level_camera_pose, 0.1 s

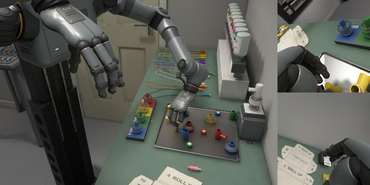R -98 223 423, 0 100 0, 79 0 -61, 96, tips 17 -13 122, 29 106 123, 6 107 125, -18 107 121. L 141 665 823, 1 100 0, 68 0 74, 22, tips 16 -28 123, 25 -66 125, 6 -66 125, -13 -41 67. Base. Camera 729, -2 53 85, 100 4 0
R475556356500600500579500439096t500500500i500500500m500500500r500500500 L535666456501600500568500574022t500500500i500500500m500500500r500500500 B500500500

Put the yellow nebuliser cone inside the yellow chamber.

R476556356 L535669456501600500568500574022i500499500
